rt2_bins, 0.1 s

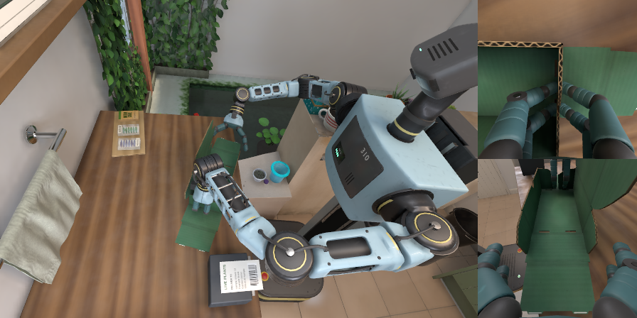R 440 -251 42, 18 79 -59, 98 -22 0, 112, tips 18 -82 121, 19 83 120, -19 82 121, -19 -82 121. L 512 26 19, 0 0 -100, 21 98 0, 0, tips 19 8 128, 19 -4 127, -19 -5 128, -19 7 128. Base. Camera 521 400 743, -14 -63 -76, -98 1 18

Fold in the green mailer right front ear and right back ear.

0 130 137 128 128 128 128 0 128 128 128 128 128 128 128 128 128 128 128 128 128 128 128 128 128 128 255 128 128 128 128 128 128 128 128 128 128 128 128 128 128 128
